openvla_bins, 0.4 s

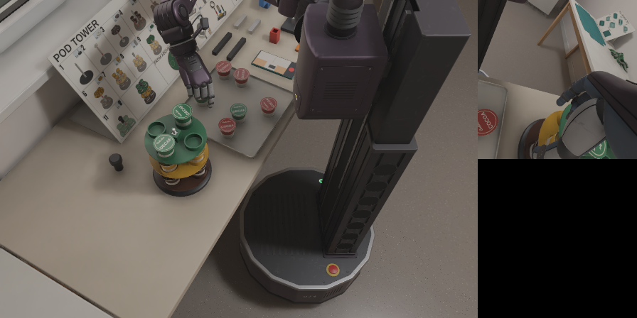R -89 -159 1066, 1 56 83, 52 70 -49, 39, tips 12 4 104, 12 74 105, 5 36 62, -9 34 55, -18 33 49. Base. Camera 999, 0 -55 -83

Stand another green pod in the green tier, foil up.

168 120 193 129 110 105 124 128 128 128 128 128 128 128 128 128 128 128 128 128 128 128 128 128 128
